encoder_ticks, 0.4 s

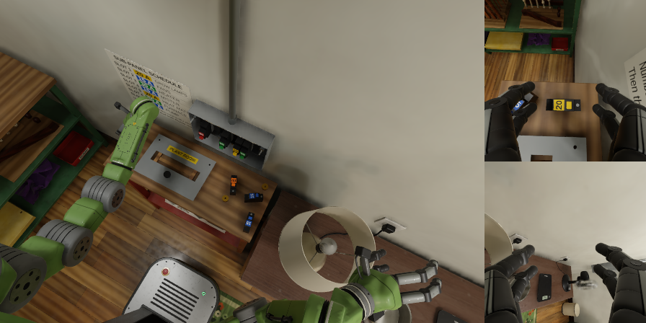R joints 41 8 60 101 43 -121 66, 480 -539 1369, 72 -61 -33, -4 -51 86, 90, tips 18 -53 146, 18 53 147, -18 53 147, -18 -53 147. L joints 10 31 24 45 4 -114 -156, 623 437 957, -1 56 -83, 100 1 0, 91, tips 18 53 147, 18 -53 147, -18 -53 147, -18 53 147. Torso joints 766. Base. Camera 296 -211 1972, 36 14 -92, 45 -89 4
2515,2135,2736,3193,2533,667,2800,90,18,-53,146,18,53,147,-18,53,147,-18,-53,147,2165,2403,2321,2562,2093,748,274,91,18,53,147,18,-53,147,-18,-53,147,-18,53,147,766,0,0,2048

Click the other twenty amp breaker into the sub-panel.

2515,2135,2736,3193,2534,667,2800,91,18,-53,146,18,54,146,-18,54,146,-18,-54,146,2164,2409,2316,2557,2090,753,276,91,18,53,147,18,-54,147,-18,-53,147,-18,53,147,766,0,0,2048
